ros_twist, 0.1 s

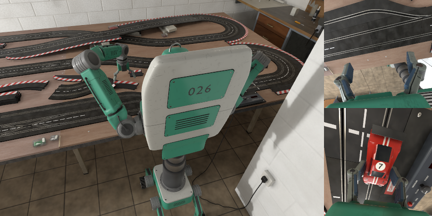R 429 -721 46, -1 -6 -100, -100 -2 1, 59. L 470 219 268, 0 0 -100, 0 -100 0, 116. Base. Camera -719 332 1080, 70 -23 -68, -29 -96 2

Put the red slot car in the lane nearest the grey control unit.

right_twist: {linear: {x: 0.002, y: -0.007, z: -0.059}, angular: {x: 0.00, y: 0.00, z: 0.00}}
right_gripper: {position: 0.049}
left_twist: {linear: {x: 0.000, y: 0.000, z: 0.000}, angular: {x: 0.00, y: 0.00, z: 0.00}}
left_gripper: {position: 0.116}
cmd_vel: {linear: {x: 0.000, y: 0.000}, angular: {z: 0.00}}
